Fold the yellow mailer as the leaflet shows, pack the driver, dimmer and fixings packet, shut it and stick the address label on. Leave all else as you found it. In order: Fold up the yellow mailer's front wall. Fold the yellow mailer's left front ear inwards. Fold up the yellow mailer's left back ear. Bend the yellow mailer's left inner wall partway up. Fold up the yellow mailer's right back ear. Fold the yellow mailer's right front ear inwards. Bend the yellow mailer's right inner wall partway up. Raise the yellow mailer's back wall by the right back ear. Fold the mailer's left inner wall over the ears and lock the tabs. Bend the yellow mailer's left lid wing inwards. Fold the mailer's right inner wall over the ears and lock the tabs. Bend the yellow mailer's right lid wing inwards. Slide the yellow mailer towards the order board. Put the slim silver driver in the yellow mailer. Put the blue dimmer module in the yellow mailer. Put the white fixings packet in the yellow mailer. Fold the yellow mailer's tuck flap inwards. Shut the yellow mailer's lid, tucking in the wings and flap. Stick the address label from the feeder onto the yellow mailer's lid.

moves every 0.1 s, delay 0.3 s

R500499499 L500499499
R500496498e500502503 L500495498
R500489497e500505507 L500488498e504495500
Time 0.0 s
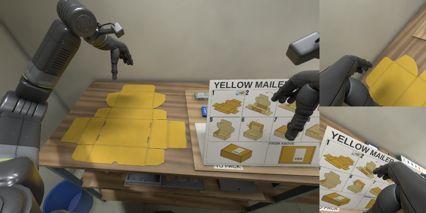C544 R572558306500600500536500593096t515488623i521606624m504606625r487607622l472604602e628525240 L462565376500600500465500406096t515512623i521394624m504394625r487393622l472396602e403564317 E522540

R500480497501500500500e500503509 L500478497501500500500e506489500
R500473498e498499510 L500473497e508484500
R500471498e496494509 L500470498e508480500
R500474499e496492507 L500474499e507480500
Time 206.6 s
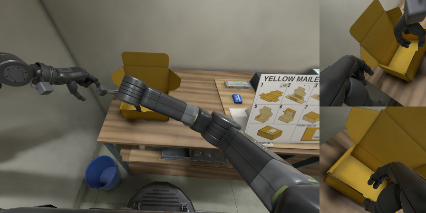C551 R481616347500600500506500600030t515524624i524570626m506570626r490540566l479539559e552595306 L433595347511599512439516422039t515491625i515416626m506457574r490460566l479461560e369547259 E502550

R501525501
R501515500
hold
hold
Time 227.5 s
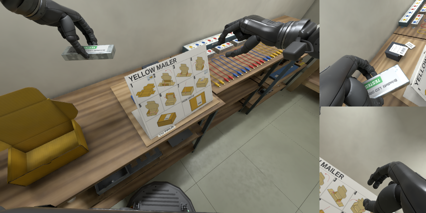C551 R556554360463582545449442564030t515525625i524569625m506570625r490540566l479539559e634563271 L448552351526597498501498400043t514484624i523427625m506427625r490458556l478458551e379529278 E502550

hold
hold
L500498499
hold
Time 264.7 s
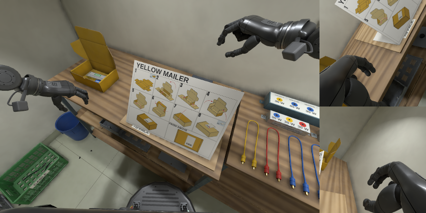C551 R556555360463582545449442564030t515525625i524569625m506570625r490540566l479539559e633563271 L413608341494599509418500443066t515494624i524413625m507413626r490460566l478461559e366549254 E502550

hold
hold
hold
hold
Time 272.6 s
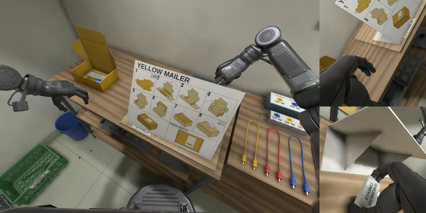C551 R569600365488597520413500450065t515507625i523588626m506587625r490543556l478542551e611570299 L414608341494599509417500443066t515494624i524413625m507413626r490460566l478461559e367549254 E502550

R485447499499509500500e493475509
R485448498498509499500
R483450498498508499500
R478456498499508500500
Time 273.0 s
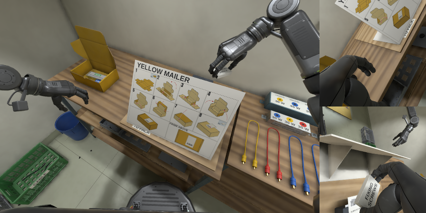C551 R563578364492598519408500461065t515507625i523588626m506587625r490543556l478542551e610560302 L414608341494599509417500444066t515494624i524413625m507413626r490460566l478461559e367549254 E502550

R471465497499508500500
R462477496498509500500
R455488496498509499500
R450495496498508499500e481496510
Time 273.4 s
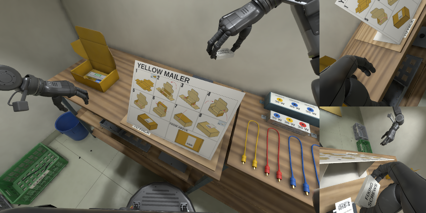C551 R556558364495598517404500472065t515507625i523588626m506587625r490543556l478542551e605550306 L414608341494599509417500443066t515494624i524413625m507413626r490460566l478461559e367549254 E502550

R446497495499508500500e479496511
R446499495499509501500e477496512
R446499495499509501500e476495511
R446499495498508500500
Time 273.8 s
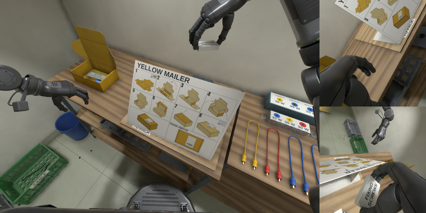C551 R538552362498599515401501484065t515507625i523588626m506587625r490543556l478542551e598547310 L414608341494599509417500443066t515494624i524413625m507413626r490460566l478461559e368549254 E502550

R446498495498508500500
R446499495499508501500
R450499496499508501500
R469499496
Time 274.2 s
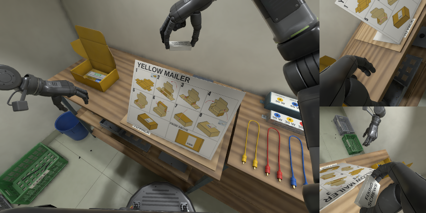C551 R516552360500599512400500496065t515507625i523588626m506587625r490543556l478542551e588544315 L414608340494599509417500444066t515494624i524413625m507413626r490460566l478461559e368549253 E502550

R489499498
hold
R503499499
hold
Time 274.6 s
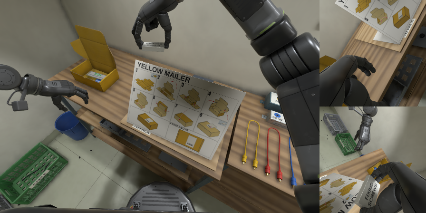C551 R496552359501599510400500506065t515507625i523588626m506587625r490543556l478542551e576542318 L414608340494599509417500443066t515494624i524413625m507413626r490460566l478461559e368549253 E502550

hold
hold
R501498498500501500500
R502498498
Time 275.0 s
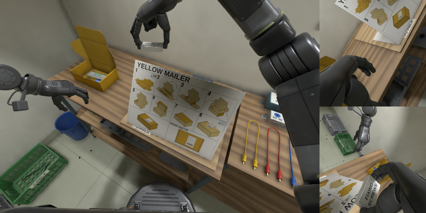C551 R496552359501599510400500506065t515507625i523588626m506587625r490543556l478542551e575542318 L414607340494599509417500444066t515494624i524413625m507413626r490460566l478461559e368549254 E502550

hold
R502499499
hold
hold
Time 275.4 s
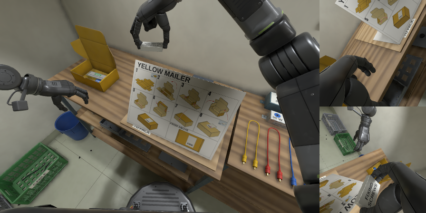C551 R496552359501599510400500507065t515507625i523588626m506587625r490543556l478542551e576542318 L414608340494599509418500443066t515494624i524413625m507413626r490460566l478461559e368549253 E502550

B500501500
B501504498
B501509497
B502514495
B503520493
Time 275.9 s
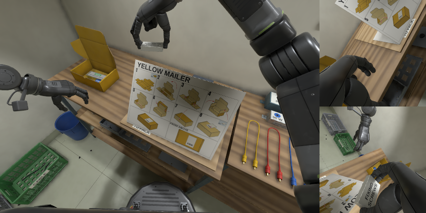C551 R496552359501599510400500507065t515507625i523588626m506587625r490543556l478542551e576542318 L414608340494599509417500444066t515494624i524413625m507413626r490460566l478461559e368549253 E502550

B504524491
B504528490
B505532489
B506536487
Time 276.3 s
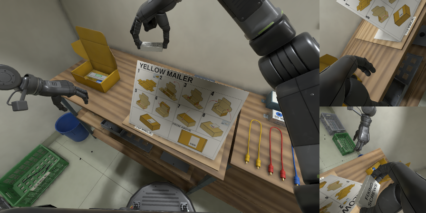C551 R496552359501599510400500507065t515507625i523588626m506587625r490543556l478542551e575542318 L413607341494599509418500443066t515494624i524413625m507413626r490460566l478461559e367549254 E502550

B507541485
B507544484
B507547483
B508551482
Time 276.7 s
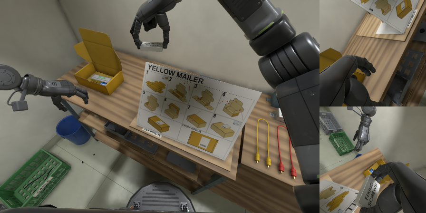C551 R496552359501599510400500507065t515507625i523588626m506587625r490543556l478542551e575542318 L414607341494599509418500443066t515494624i524413625m507413626r490460566l478461559e367549254 E502550

B509553481
B510555480
B510558479
B510560478
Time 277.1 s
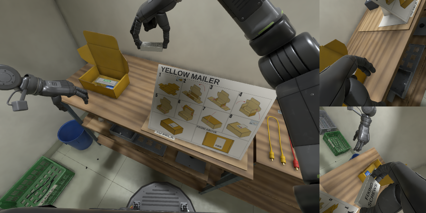C551 R496552359501599510400500507065t515507625i523588626m506587625r490543556l478542551e575542318 L414608341494599509418500443066t515494624i524413625m507413626r490460566l478461559e367549254 E502550

Rt501513499 B510562478
B511563477
B511564477
B511564477
